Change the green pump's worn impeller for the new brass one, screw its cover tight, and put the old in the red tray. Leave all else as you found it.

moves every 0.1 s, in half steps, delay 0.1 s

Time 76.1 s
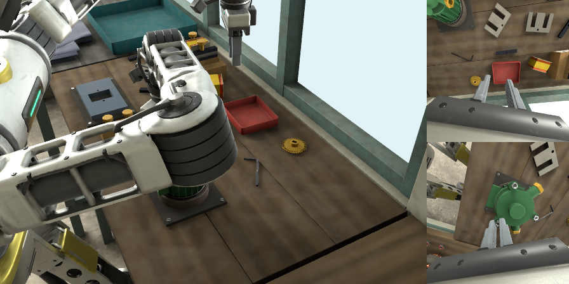C537 R478632414500600501540500592009e492569344 L510618483500600500488500599034e443565508

R503498498500380500500
R503498498500382500500
R504498499499382498500
R503498500500382497500e501506502
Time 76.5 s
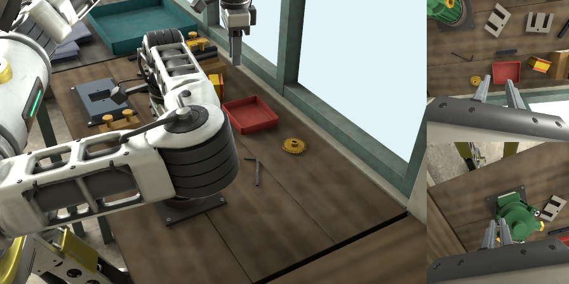C537 R478632414499600500454500589009e493573344 L510618483500600500488500599034e443565508

R503498500502382499500
R503498500500382500500
R503498500500390500500
R503498500500430500500
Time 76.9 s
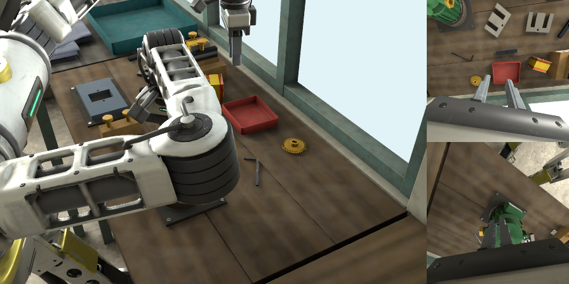C537 R478632414500600500402500521009e494576344 L510618483500600500488500599034e443565508

R501498502502474499500
hold
hold
R501498502500550500510
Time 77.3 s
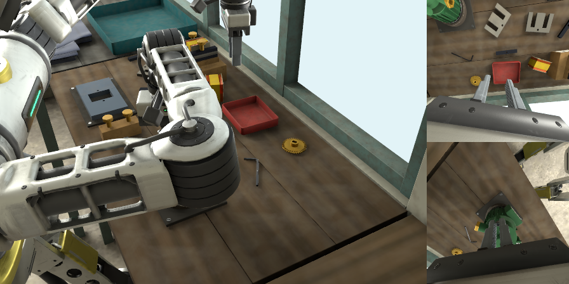C537 R479632414500600500400500500009e494577344 L510618483500600500488500599034e443565508

R501498502500600500506
R500498500500620500500
R499500498500620500500e497482500
R500502500500618500500
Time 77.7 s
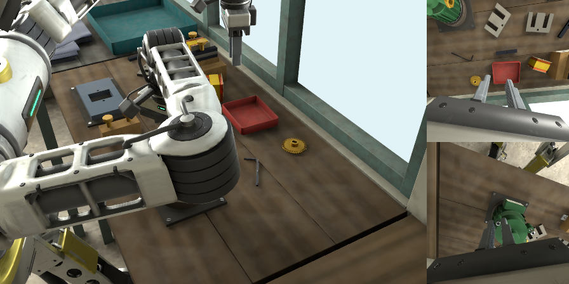C537 R479631414500600500423500564015e494576344 L510618483500600500488500599034e443565508

R500502500500618500500
R500500500500618500500
R500500500500620500500e496480501
R500500500500620500500
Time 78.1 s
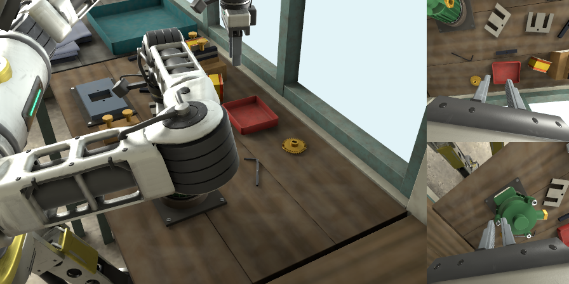C537 R479631414500600500500500600015e493572344 L510618483500600500488500599034e443564508

R500498500500618500500
R500500500500618500500
R500500500500618500500e493476500
R500500500500618500500
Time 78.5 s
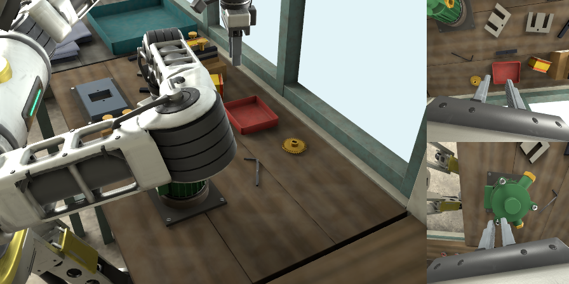C537 R479631414500600500578500563015e492568344 L510618483500600500488500599034e443564508

R500500500500620500500
R500500500500620500500
R498500501500618500500
R500500500500618500500
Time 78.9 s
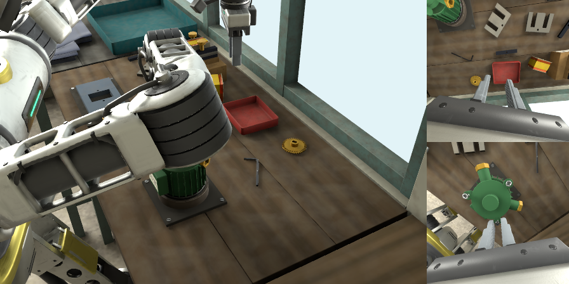C537 R479631414500600500598500479015e490563344 L510618483500600500488500599034e443565508

R500500500500618500500e488470504
R500498500500618500500
R500498500500618500500
R500500500500620500500
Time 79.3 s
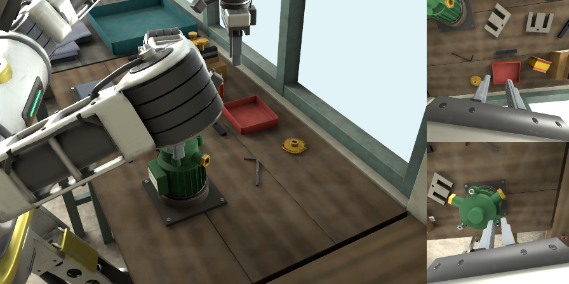C537 R479631414499600500546500411015e488557345 L510618483500600500488500599034e443565508

R500500500500604500485
R500500500500520500500
R499500498499432498500
R499500498500390500500
